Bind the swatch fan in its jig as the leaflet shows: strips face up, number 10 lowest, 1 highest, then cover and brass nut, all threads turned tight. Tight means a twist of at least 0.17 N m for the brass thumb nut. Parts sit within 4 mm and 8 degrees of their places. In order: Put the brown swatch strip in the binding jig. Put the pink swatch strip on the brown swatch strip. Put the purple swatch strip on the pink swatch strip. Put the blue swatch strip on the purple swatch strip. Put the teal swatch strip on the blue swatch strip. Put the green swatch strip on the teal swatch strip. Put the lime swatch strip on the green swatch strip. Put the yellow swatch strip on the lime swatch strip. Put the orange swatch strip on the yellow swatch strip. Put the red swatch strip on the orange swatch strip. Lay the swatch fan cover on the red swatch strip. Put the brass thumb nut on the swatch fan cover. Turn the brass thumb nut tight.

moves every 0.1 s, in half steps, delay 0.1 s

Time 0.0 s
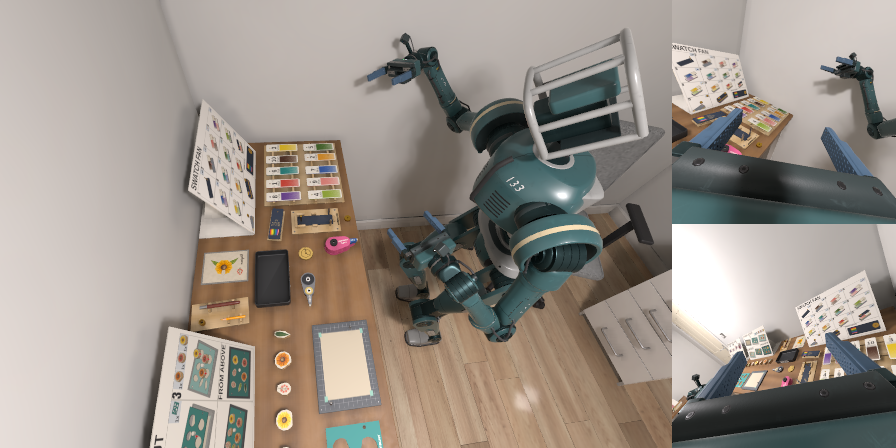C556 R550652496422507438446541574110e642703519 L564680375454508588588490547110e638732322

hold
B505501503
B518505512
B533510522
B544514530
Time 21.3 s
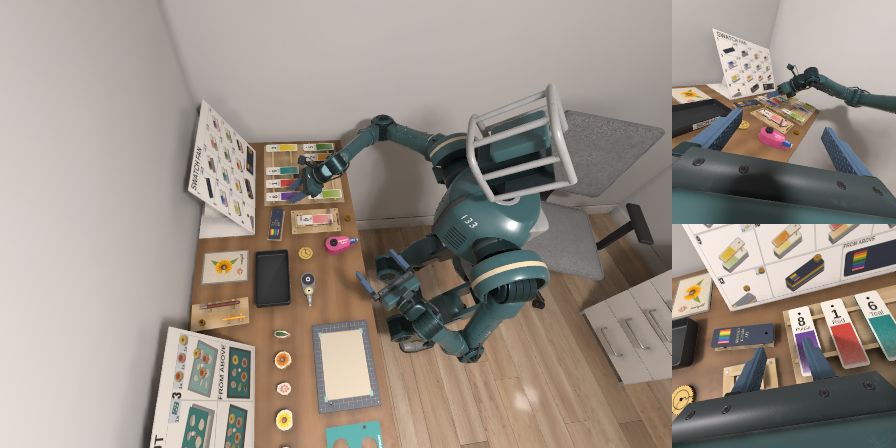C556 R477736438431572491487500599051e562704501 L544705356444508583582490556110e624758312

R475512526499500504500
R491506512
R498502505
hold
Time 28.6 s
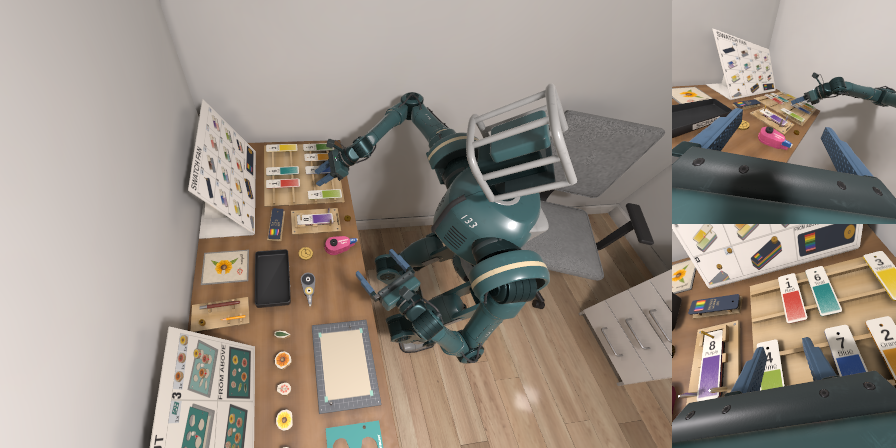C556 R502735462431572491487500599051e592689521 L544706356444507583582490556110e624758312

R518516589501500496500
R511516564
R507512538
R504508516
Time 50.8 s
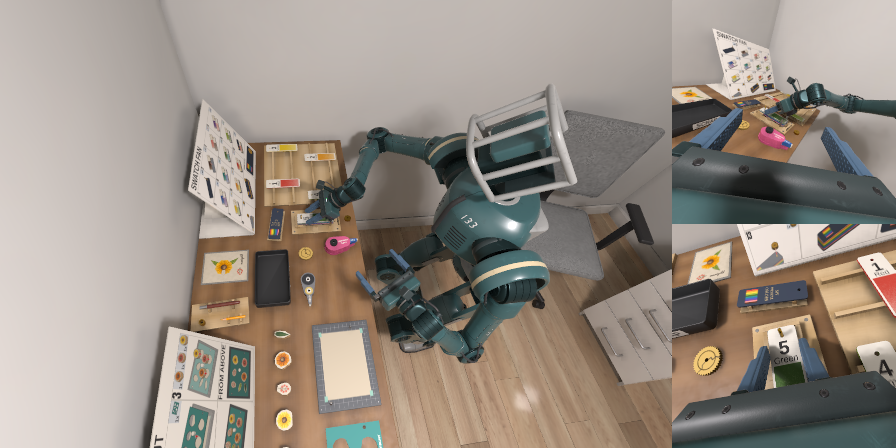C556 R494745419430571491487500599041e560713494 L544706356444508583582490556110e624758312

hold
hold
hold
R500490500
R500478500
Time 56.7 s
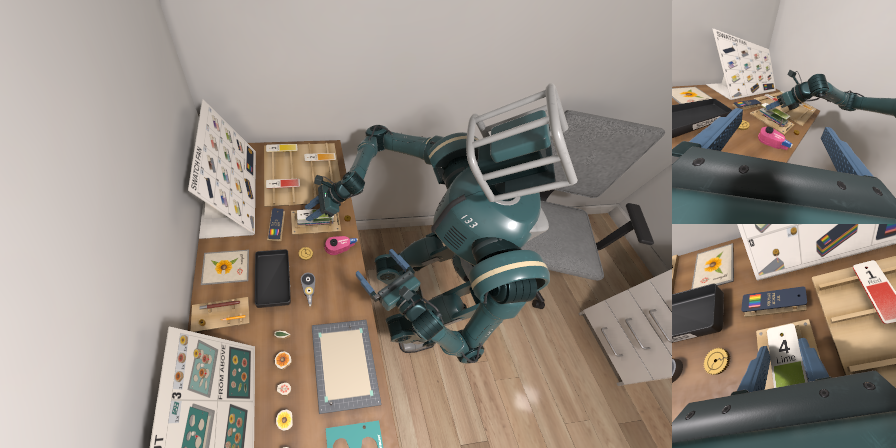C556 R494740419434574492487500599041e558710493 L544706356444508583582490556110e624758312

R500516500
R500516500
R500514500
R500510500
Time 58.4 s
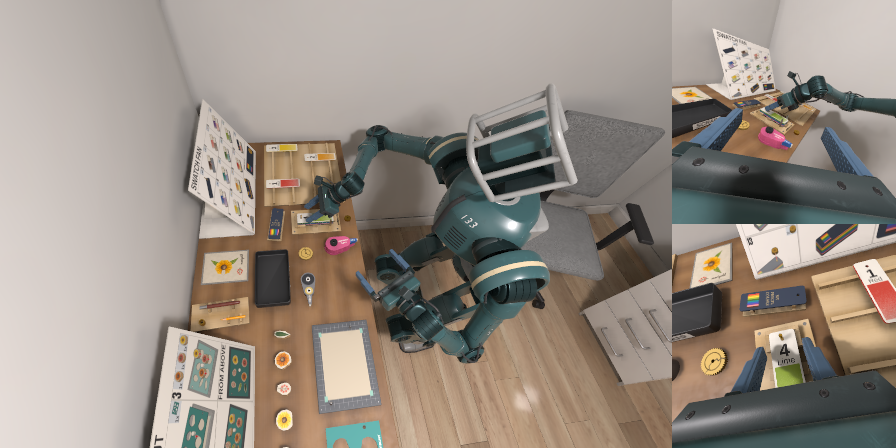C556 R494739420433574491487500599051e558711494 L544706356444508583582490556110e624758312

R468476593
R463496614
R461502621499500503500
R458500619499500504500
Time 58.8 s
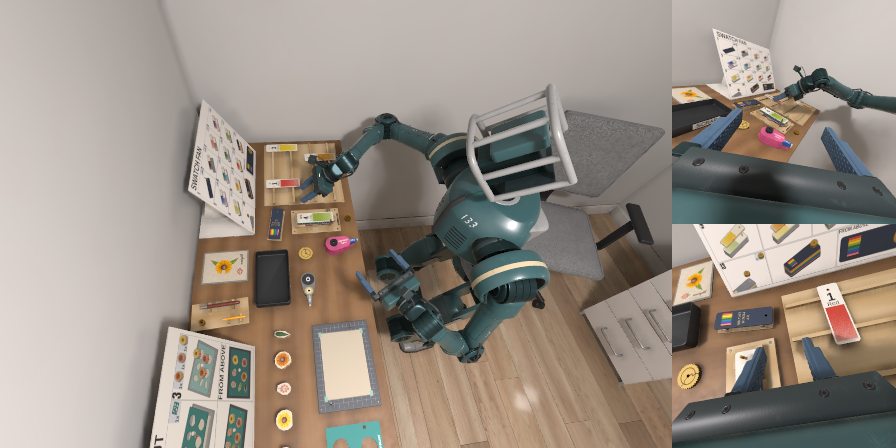C556 R487735440433574491487500599051e566705504 L544706356444508583582490556110e624758312

R458500618499500504500e553466545
R458500618500500506500
R460500619
R460500619499500504500
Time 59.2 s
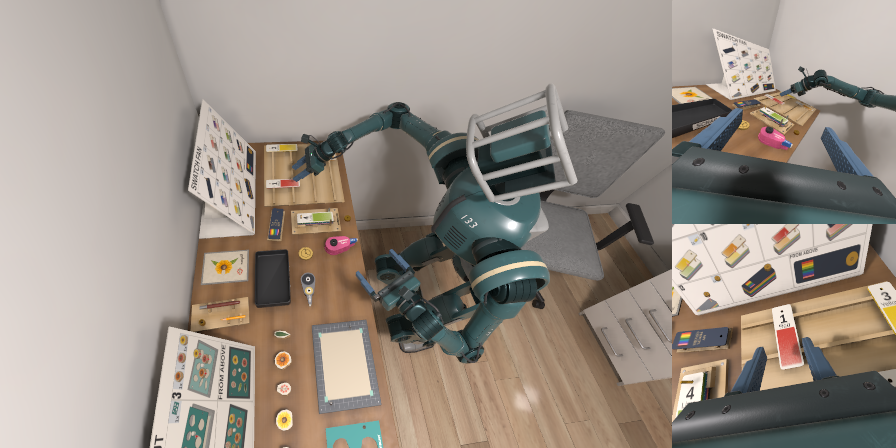C556 R478735465431571491487500599051e577698513 L544706356444508583582490556110e624758312

R460498619499500504500
R460500617499500504500
R460500619499500504500
R462506612499500504500
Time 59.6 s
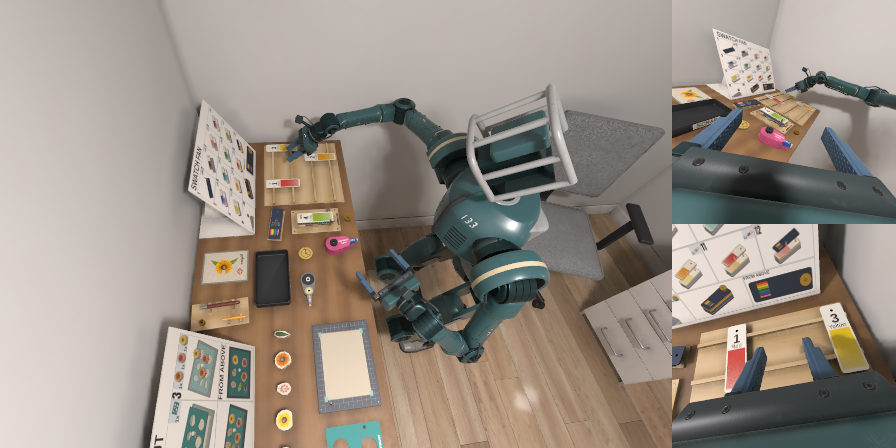C556 R470735490429569490487501599051e582695516 L544706356444508583582490556110e624758312

R465512598501500504500
R474516574501500504500
R484514549
R493510526
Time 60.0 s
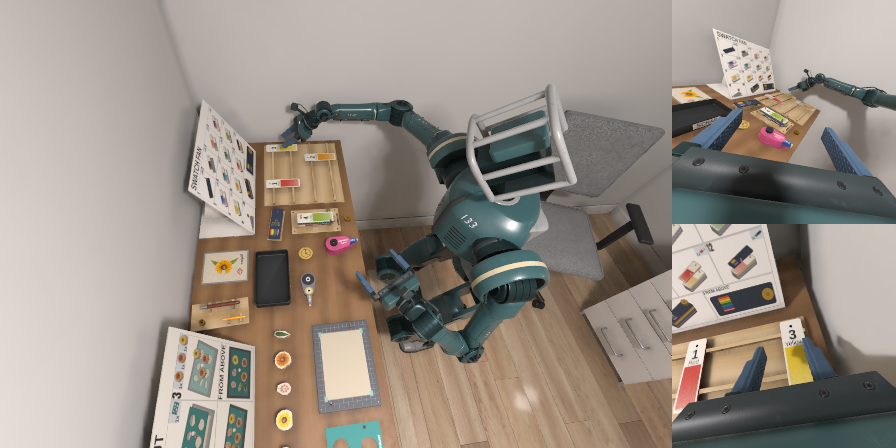C556 R464737509427567490486501599051e580697515 L544706356444508583582490556110e624758312

R495504510
hold
R500500500
hold
R496504499
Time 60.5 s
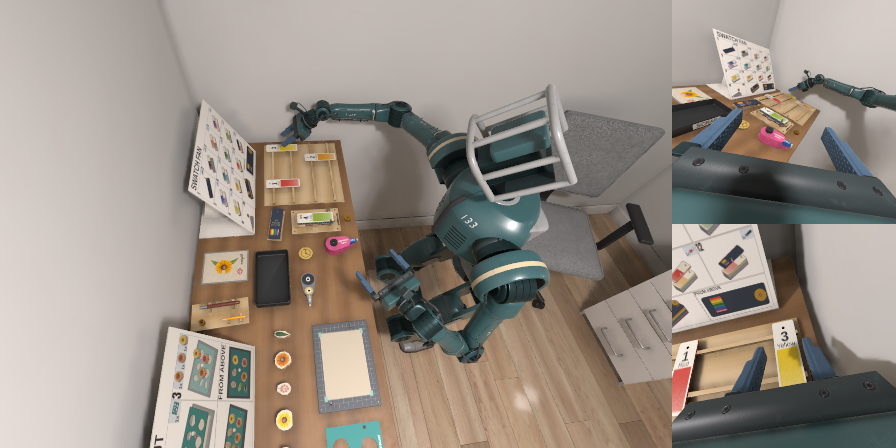C556 R463738511427567490486500599051e579698514 L544706356444508583582490556110e624758312

R488512496
R475524494
R464534494
R464536494
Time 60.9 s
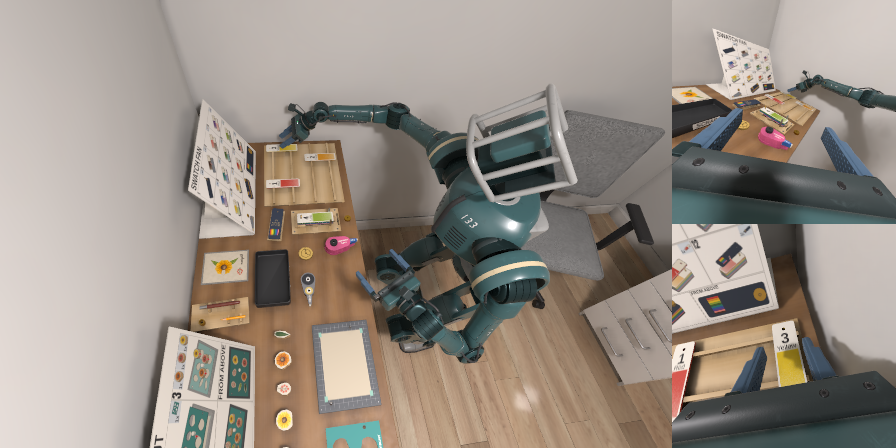C556 R460741511427567490486500599051e576699512 L544706356444508583582490556110e624758312

R475530496
R487520500
R494510500
hold
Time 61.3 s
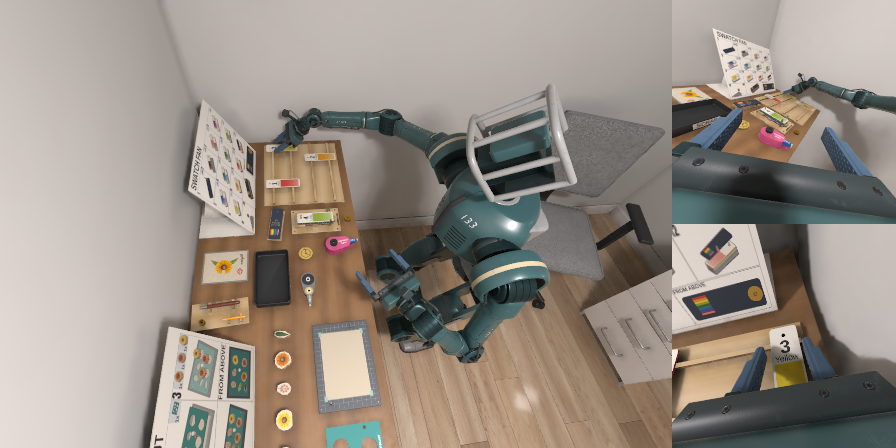C556 R455747510427567490486500599051e570703508 L544706356444508583582490556110e624758312

hold
R500500500500500500482
hold
hold
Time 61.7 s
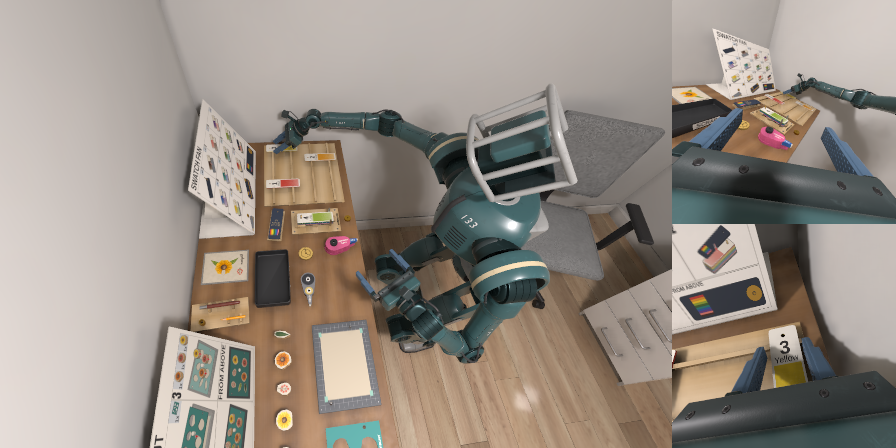C556 R454748510427567490486500599045e569703507 L544706356444508583582490556110e624758312

hold
hold
R500500500500500500491
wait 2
R500488500
R500472500
R502450499
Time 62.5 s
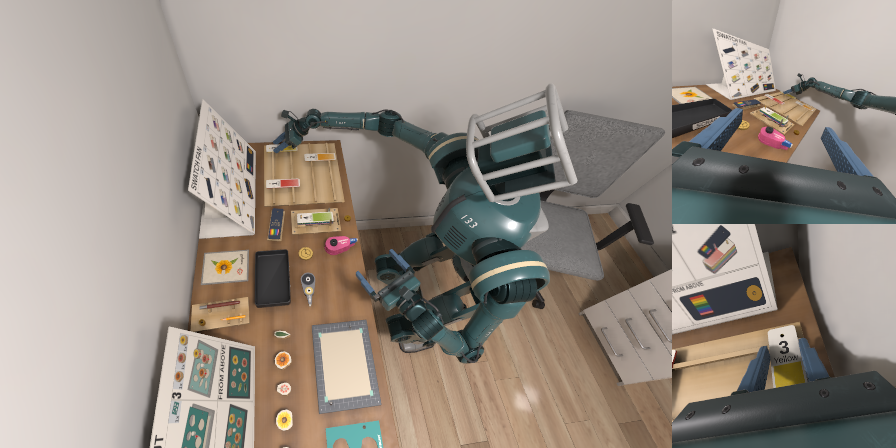C556 R454747510427567490486500599041e569703507 L544706356444508583582490556110e624758312

R505436490
R520446456
R535468421
R546490398
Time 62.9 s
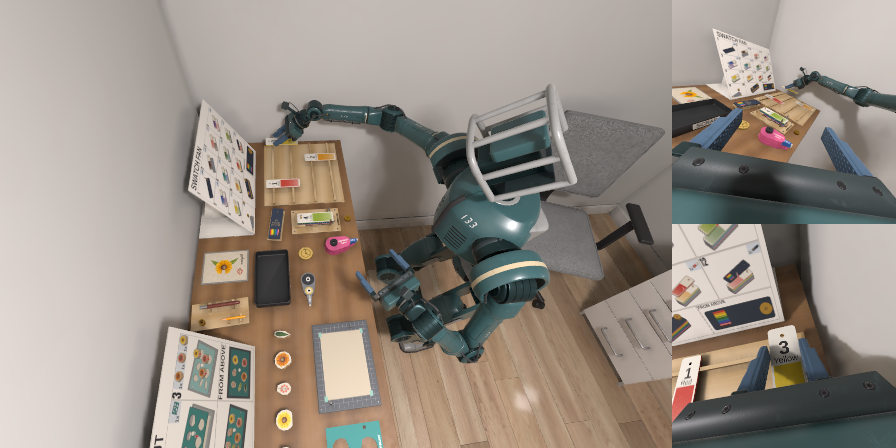C556 R456736506427567490486500599041e572699510 L544706356444508583582490556110e624758312

R549498390
R551504388498500501500e519492512
R551502388e508496505
R551502388e500502500
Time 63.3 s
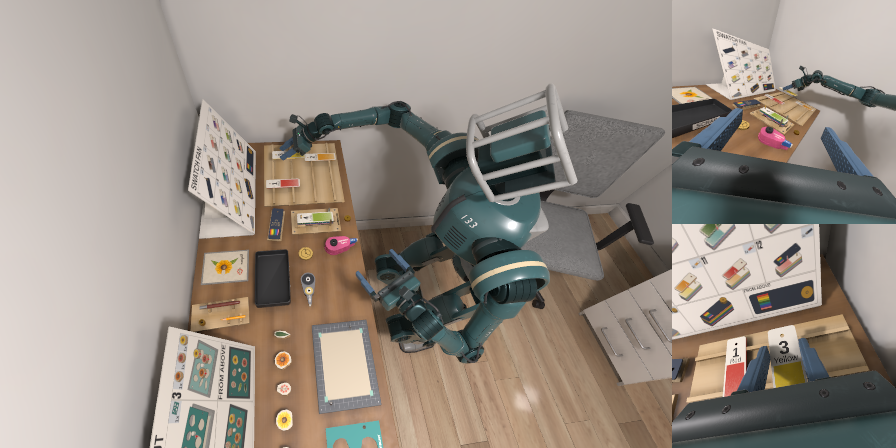C556 R466734484426567491487500599041e578697514 L544706356444508583582490556110e624758312

R549504389
R549502389
R549502389
R549502390
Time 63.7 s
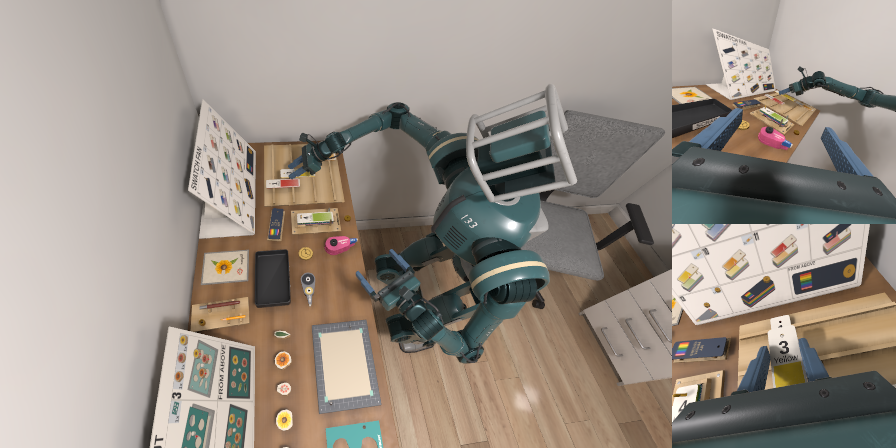C556 R476735461426567491487500599041e576699513 L544706356444508583582490556110e624758312

R549502390
R549504390
R546504394e452530451
R541510408e457526452
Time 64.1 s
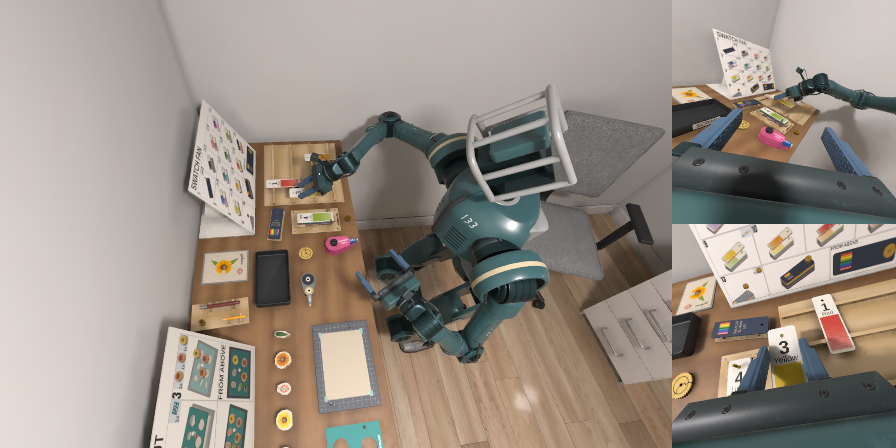C556 R487735437426567491487500599041e568705506 L544706356444508583582490556110e624758312

R534512424
R523514447
R514512467
R507508485498500501500
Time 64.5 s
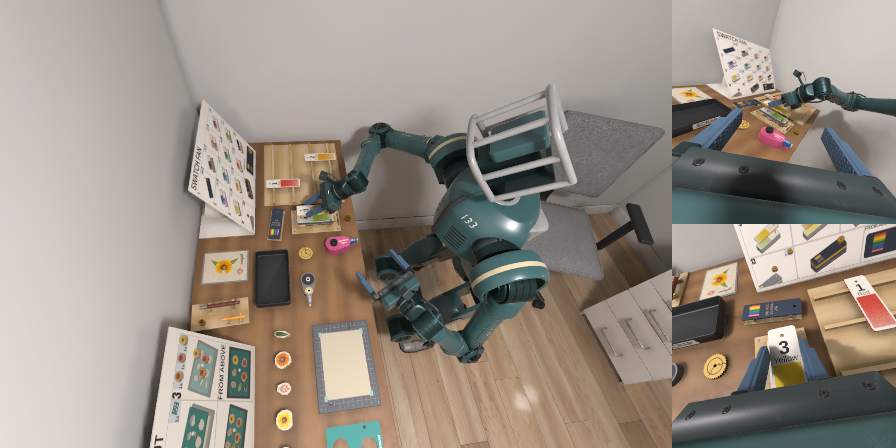C556 R494737421426567491487500599041e560711496 L544706356444508583582490556110e624758312

hold
hold
hold
R496502501
R494506500
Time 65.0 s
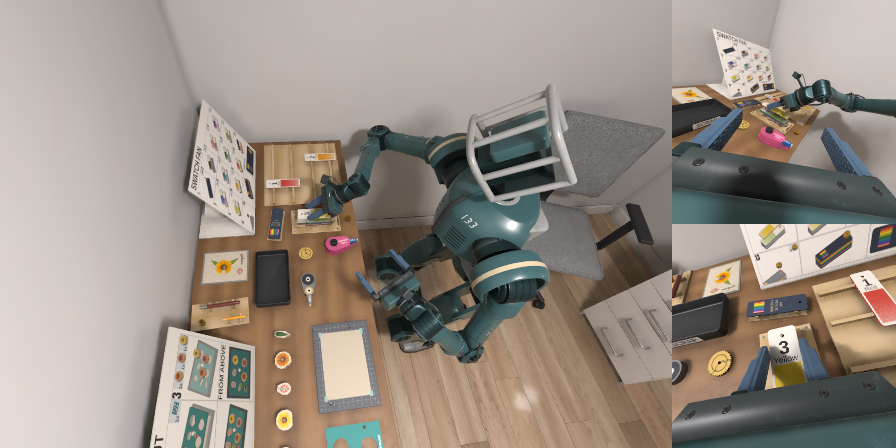C556 R495738419426567490487500599041e560712495 L544706356444508583582490556110e624758312

R496512499
R500516500502500499500
R500516500
R500514500
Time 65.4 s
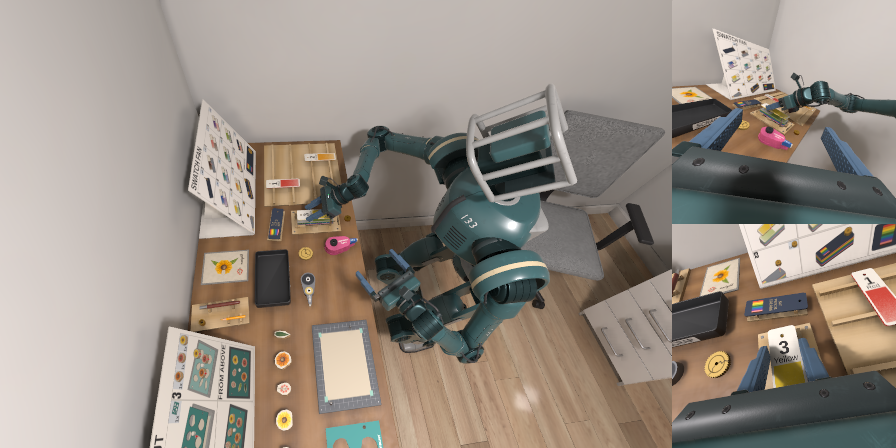C556 R494740419426567490487500599041e560713495 L544706356444508583582490556110e624758312

R500514500
R502512499
R500510500
R500506500
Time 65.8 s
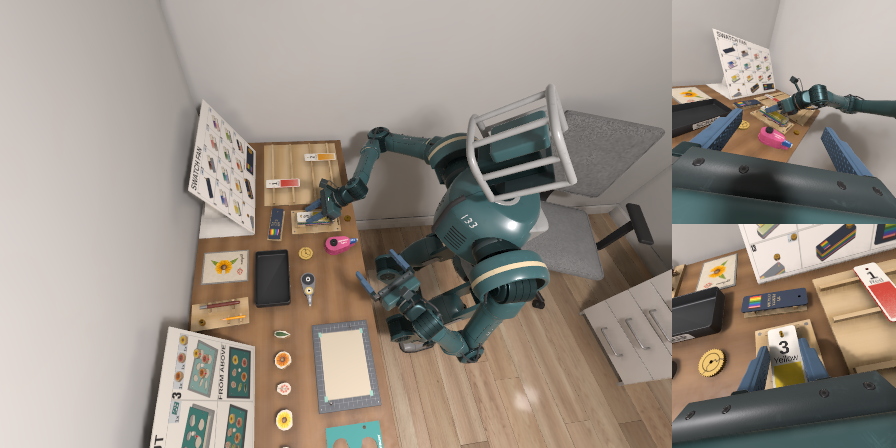C556 R494743419426567491487500599041e561714495 L544706356444508583582490556110e624758312

hold
hold
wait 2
R500500500500500500510
hold
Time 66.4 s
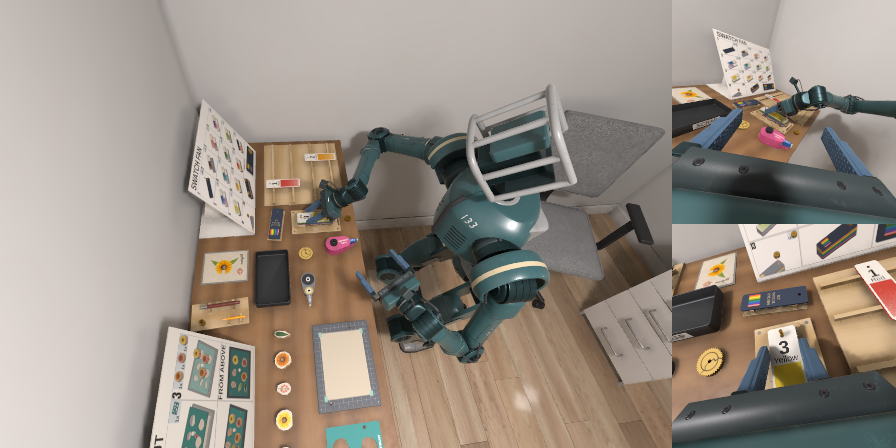C556 R494744419426567491487500599041e561714495 L544706356444508583582490556110e624758312

hold
hold
R500494500
R500482500
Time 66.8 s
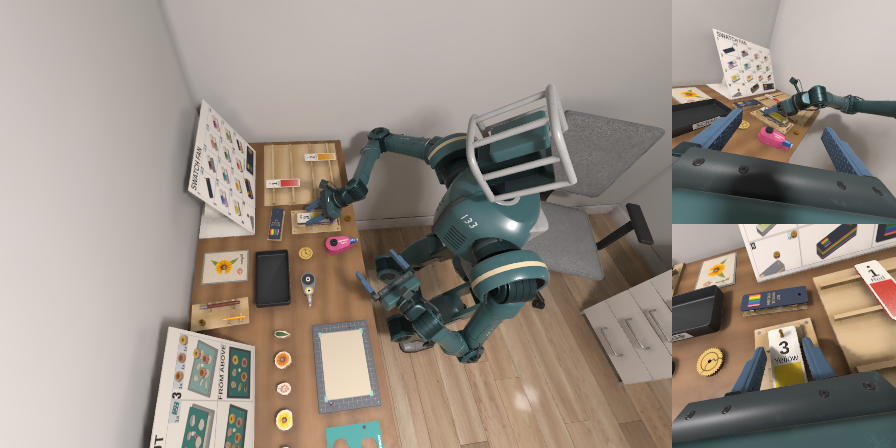C556 R494744419426567491487500599051e561714495 L544706356444508583582490556110e624758312

R502466510
R505450530
R506454562
R509478595
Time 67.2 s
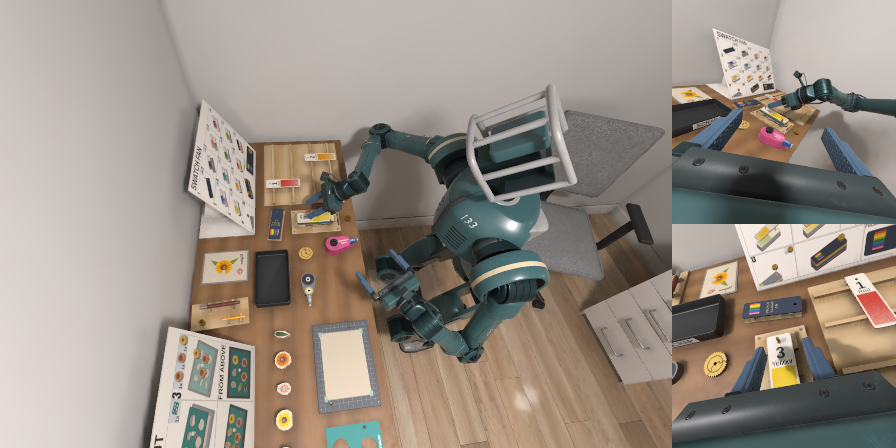C556 R495736423426567491487500599051e561711497 L544706356444508583582490556110e624758312

R512498615499500498500
R515502622501500496500
R514502620
R512502621501500496500
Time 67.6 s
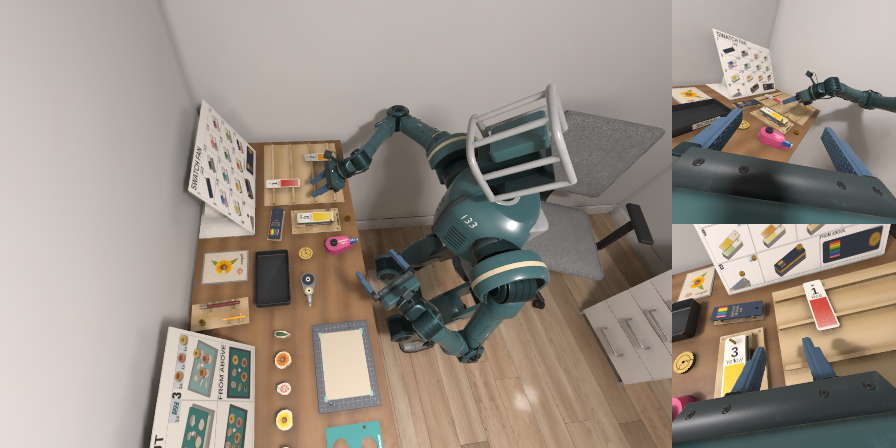C556 R497735447427568491487500599051e577701513 L544706356444507583582490556110e624758312

R513502623501500496500
R515502622501500496500
R515504622501500496500
R513504623501500496500
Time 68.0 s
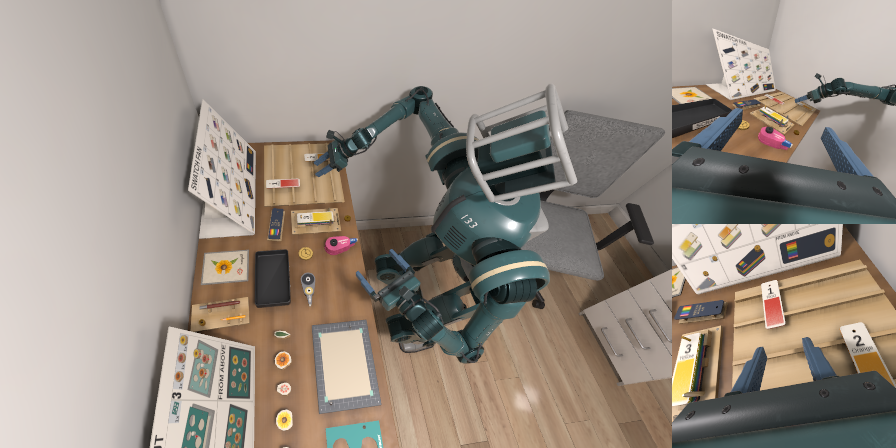C556 R501735473429570491487500599051e597686522 L544706356444507583582490556110e624758312

R512506615501500496500e555456505
R511512600503500497500e539470501
R507514578501500497500
R506516551
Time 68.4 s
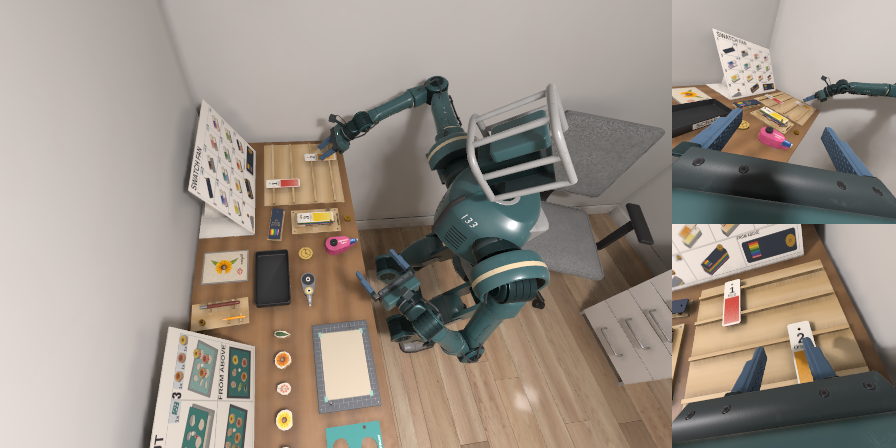C556 R503737495431572491487500599051e609675523 L544706356444507583582490556110e624758312

R503510526
R502504510
hold
hold
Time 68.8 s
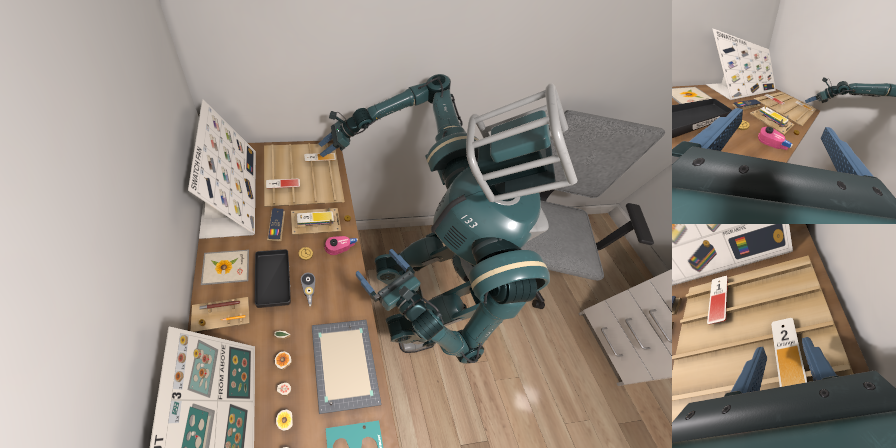C556 R504739501431572491487500599051e611674523 L544706356444508583582490556110e624758312

R500500500
R496504499
R489512498
R477522496
R466534495
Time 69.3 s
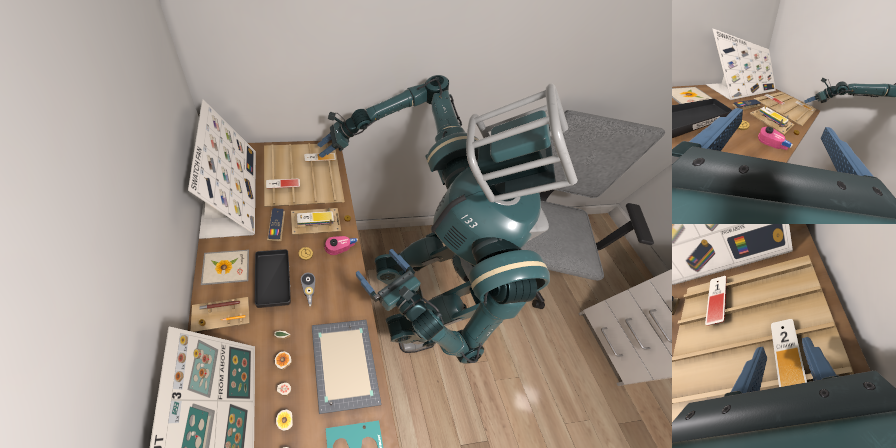C556 R502740501431572491487500599051e610675523 L544706356444508583582490556110e624758312

R466536495
R476530498
R489518498
R496510499
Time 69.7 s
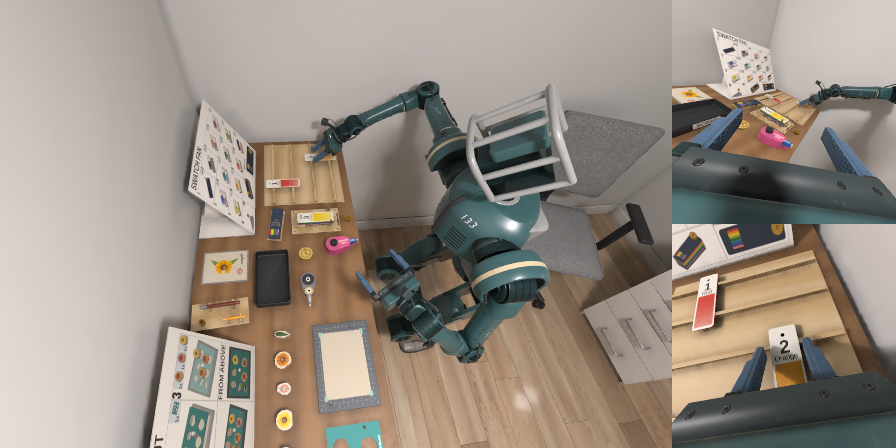C556 R496747500432572491487500599051e603681523 L544706356444508583582490556110e624758312

hold
R498502501
R500500500500500500482
R500500500
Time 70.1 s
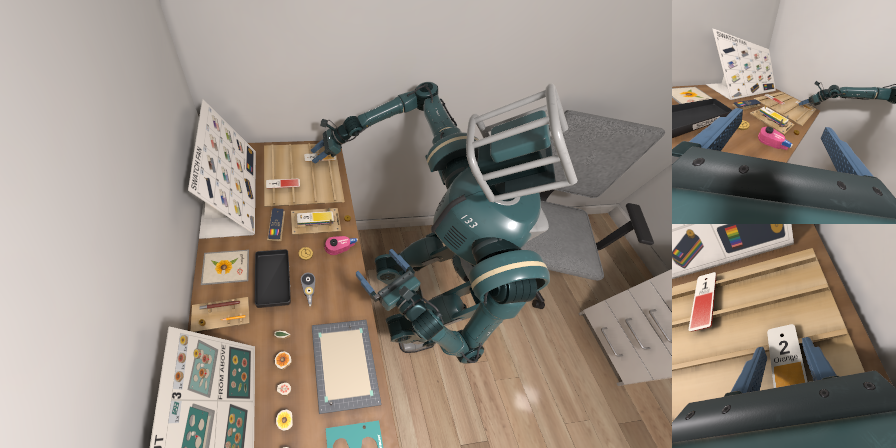C556 R496748500431572491487500599051e602682523 L544706356444508583582490556110e624758312

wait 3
R500500500500500500491
hold
hold
R500486500
R499470498
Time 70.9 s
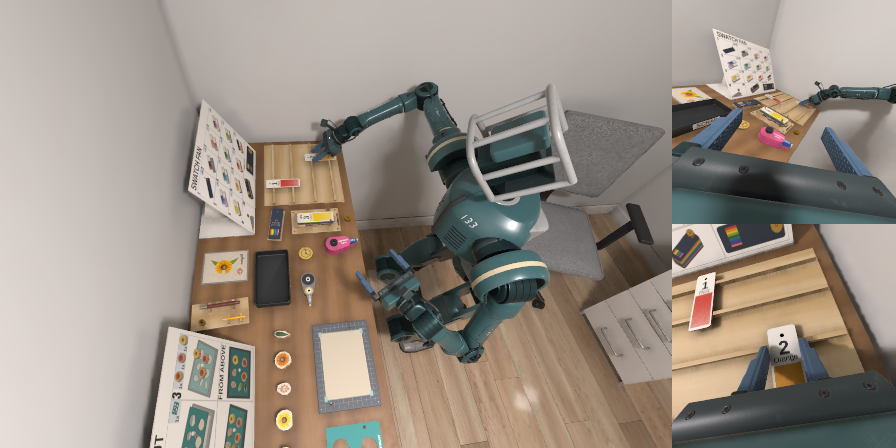C556 R496748500432572491487500599041e602682523 L544706356444508583582490556110e624758312

R500446494
R501434478
R500448441
R500478400
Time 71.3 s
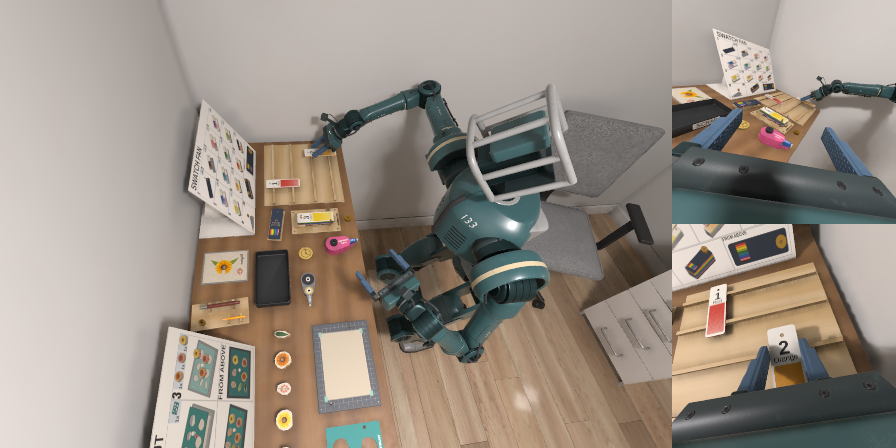C556 R496738498431572491487500599041e604680523 L544706357444508583582490556110e624758312

R498496377
R498500371
R498502371
R498502373
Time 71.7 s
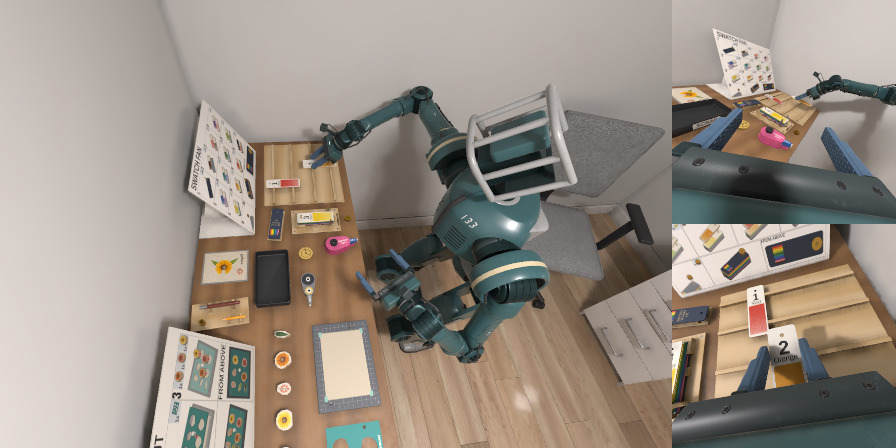C556 R495735474432573491487500599041e595687522 L544706356444508583582490556110e624758312

R498502373e415556459
R498500373
R498500373
R500504377
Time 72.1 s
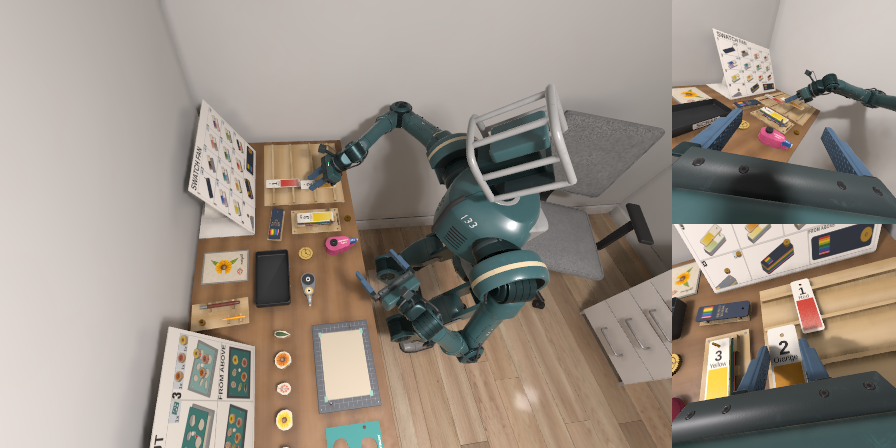C556 R495735448432572491487500599041e577699513 L544706356444508583582490556110e624758312

R499508392
R499512411499500503500
R500514436
R500512460
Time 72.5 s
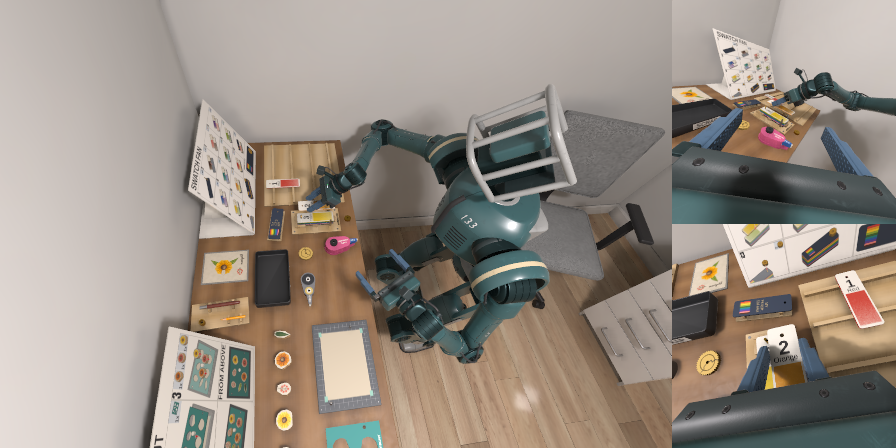C556 R494736425431572491487500599041e561709498 L544706356444508583582490556110e624758312

R499506481
hold
hold
hold
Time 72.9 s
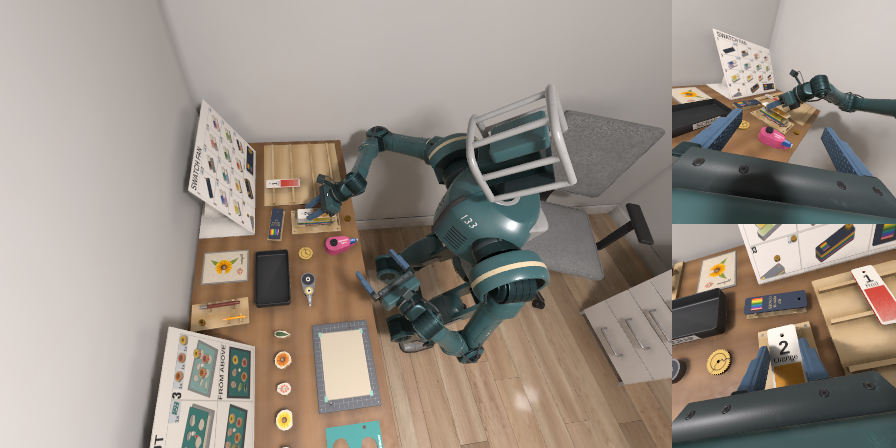C556 R494738419431572491487500599041e559712494 L544706356444508583582490556110e624758312

R497504499
R495508498
R497512499501500497500
R500514500
R500516500500500500500
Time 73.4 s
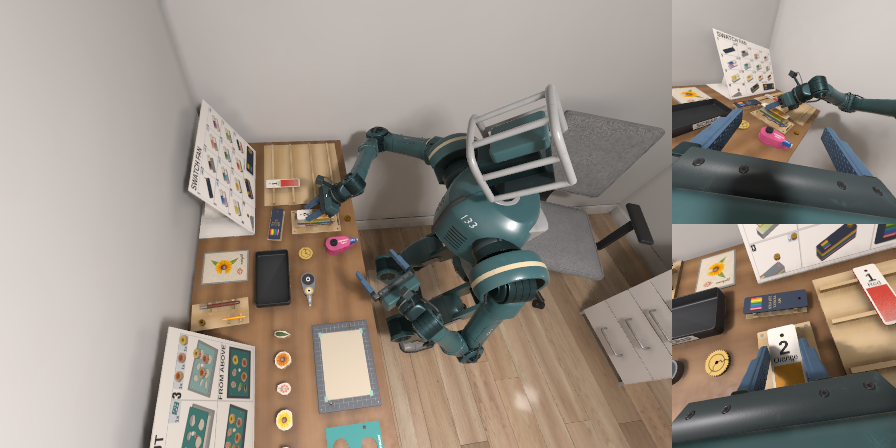C556 R494740419432572491487500599041e558712493 L544706356444508583582490556110e624758312

R500518500
R500514500
R500508500
R500504500
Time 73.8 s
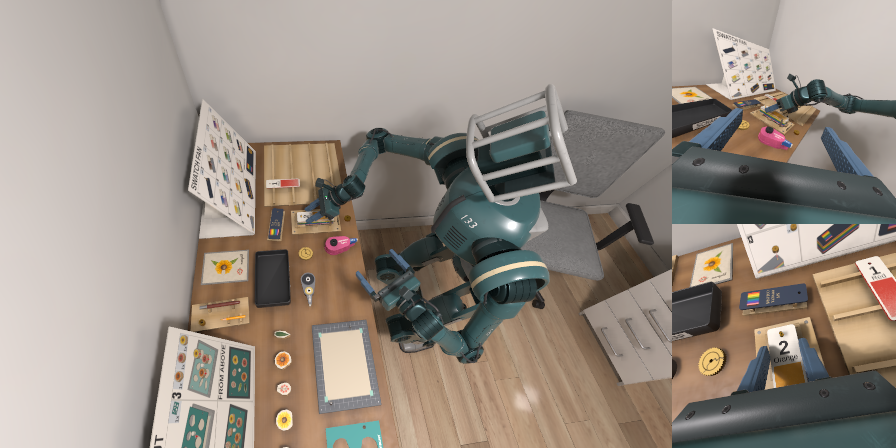C556 R494743419432572491487500599041e559714493 L544706356444508583582490556110e624758312

hold
hold
R500500500500500500510
hold
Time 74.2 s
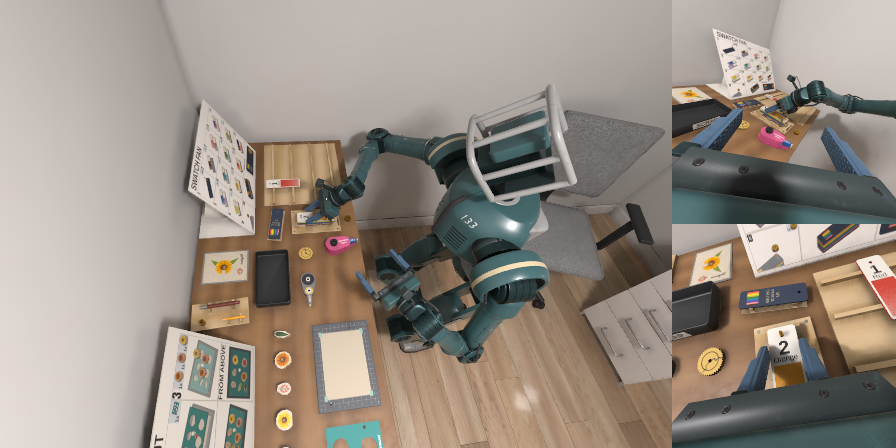C556 R494743419431572491487500599041e559714493 L544706356444508583582490556110e624758312

hold
hold
R500498500
R500490500
R499478503e494484502
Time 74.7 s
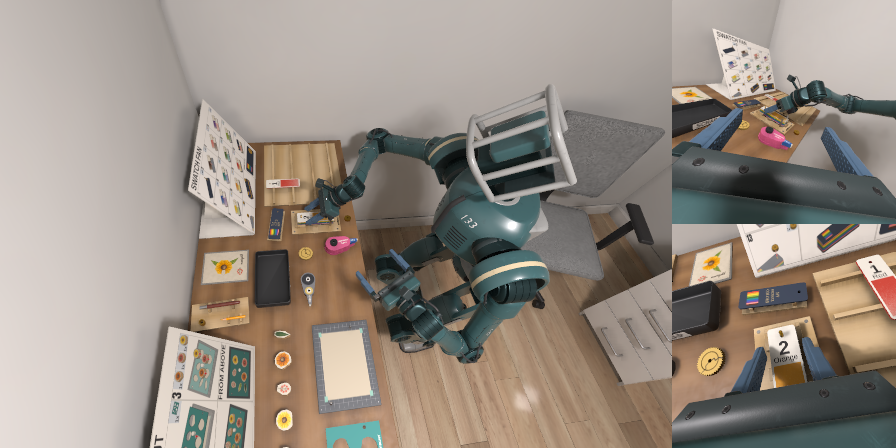C556 R494743419431572491487500599051e559714493 L544706356444508583582490556110e624758312

R492462514
R483454530
R466468557
R451488582
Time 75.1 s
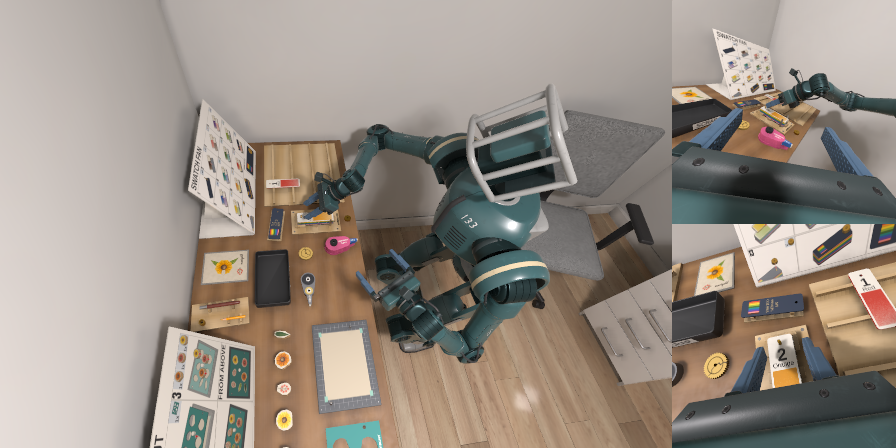C556 R492736422431572491487500599051e559710495 L544706356444508583582490556110e624758312

R443500595501500502500
R441502596499500504500
R443502595499500504500
R445504595
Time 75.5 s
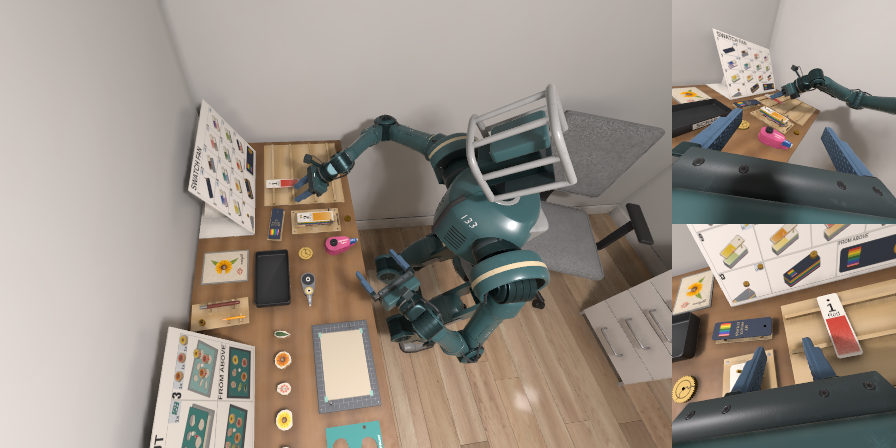C556 R481735440431571491487500599051e566705504 L544706356444508583582490556110e624758312

R451508582499500504500
R460514566
R474514546
R483510530501500502500
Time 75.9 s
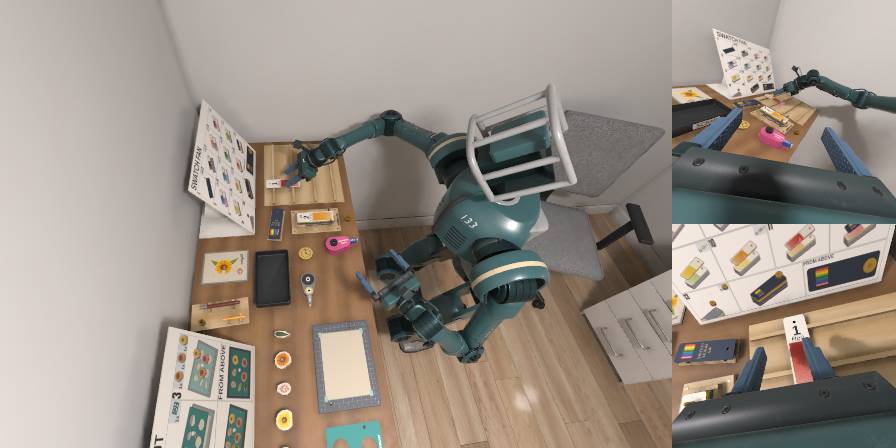C556 R471737458429570490487500599051e570703508 L544706356444508583582490556110e624758312

R492506514
hold
hold
hold
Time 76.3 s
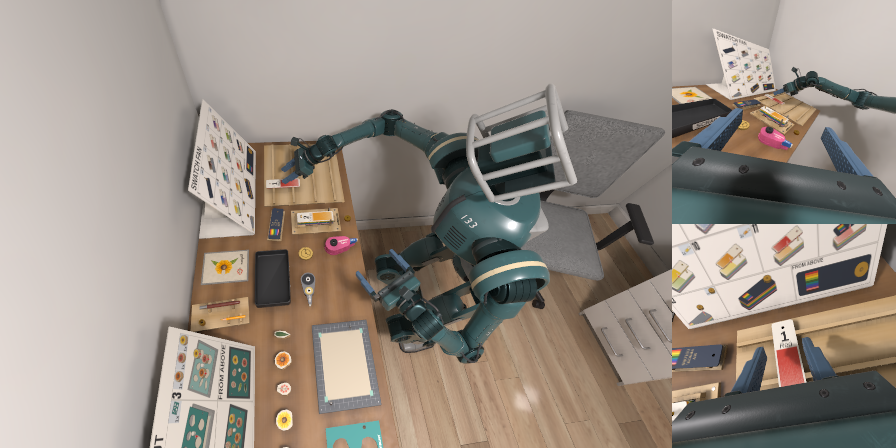C556 R469739462428569490487500599051e571703508 L544706356444508583582490556110e624758312

R493508498
R482518496e488504490
R470530494e479506482
R464536494e477514477
R471534496
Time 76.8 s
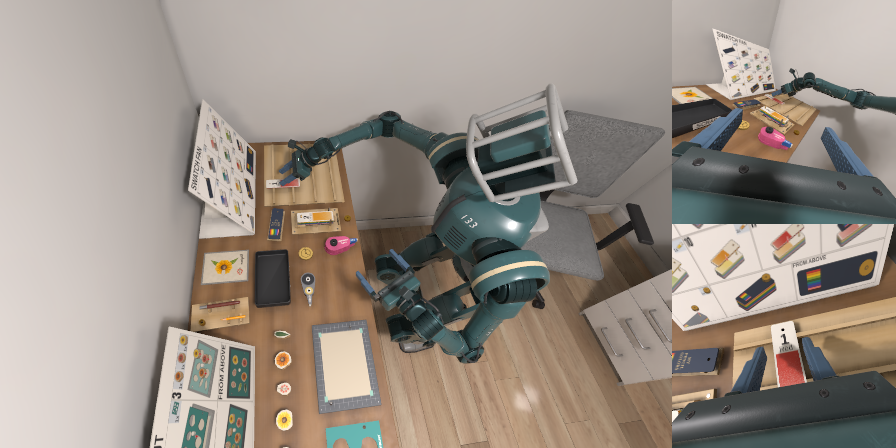C556 R465742461428569490487500599051e568704506 L544706356444508583582490556110e624758312

R482526496
R491512499
R496506499
R498502501
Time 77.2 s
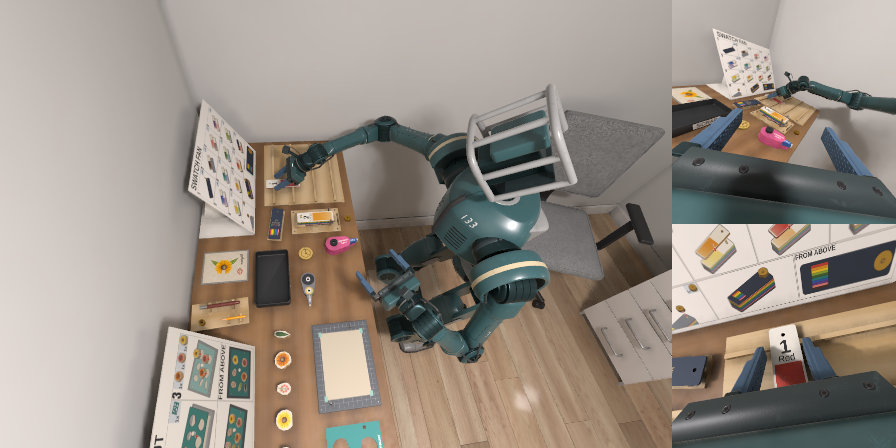C556 R461748460428569490487500599051e566707503 L544706356444508583582490556110e624758312

hold
R500500500500500500482
hold
hold
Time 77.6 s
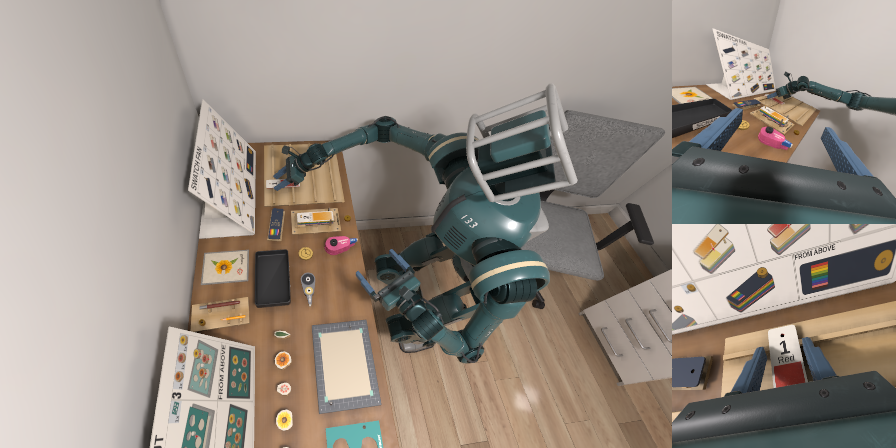C556 R460748460428569490487500599049e565707503 L544706356444508583582490556110e624758312

hold
hold
R500500500500500500491
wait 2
R500486500
R502468499
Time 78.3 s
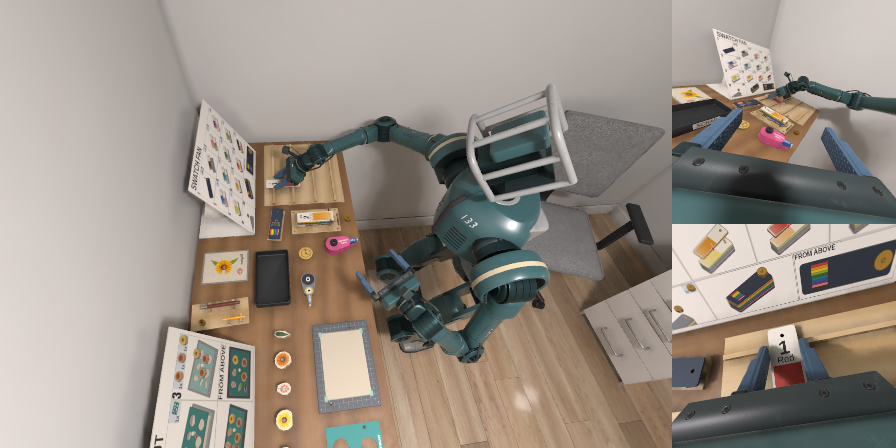C556 R461748460428569491487500599041e565707503 L544706356444508583582490556110e624758312

R505444496
R512432487
R537448457
R564476424
